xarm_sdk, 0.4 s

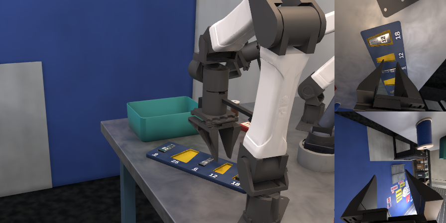R 359 -299 110, 90 10 -43, -15 98 -10, 75. L 188 174 51, -1 -1 -100, 59 81 -1, 33. Camera -82 981 453, 43 -84 -34, -89 -46 2
right.set_servo_cartesian([359.1, -299.2, 109.8, -166.9, 63.8, -159.3])
right.set_gripper_position(850)
left.set_servo_cartesian([187.9, 173.9, 50.9, -179.5, -0.2, 144.2])
left.set_gripper_position(371)

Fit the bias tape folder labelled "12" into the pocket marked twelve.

right.set_servo_cartesian([359.1, -299.0, 109.9, -166.9, 63.8, -159.3])
left.set_servo_cartesian([181.0, 172.8, 50.2, -179.6, 0.2, 111.2])
